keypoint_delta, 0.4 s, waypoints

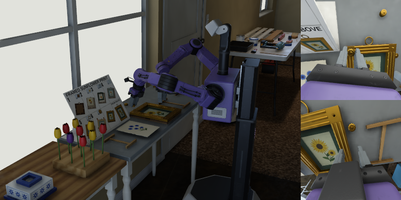R 81 815 2296, 0 100 0, 49 0 87, 45. L -105 798 2168, -26 94 24, 66 -1 75, 24. Base. Camera 881, 0 34 94, 100 0 0

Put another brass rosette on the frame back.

R486489651488500511515500491 L500500501493500490508499507
